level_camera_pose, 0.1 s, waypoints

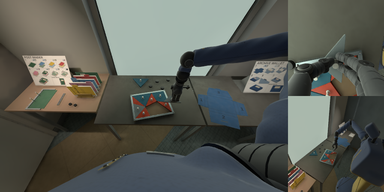R 247 665 478, 0 100 1, -8 1 -100, 3, tips 0 -15 177, 15 8 177, -15 13 179. Base. Camera 766, 0 80 60, 100 0 0
R562666369500600501492501400003t500500500i500500500m500500500 B500500500

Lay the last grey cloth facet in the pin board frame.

R550666368500600500534500406000t500502499i500501500m500495498
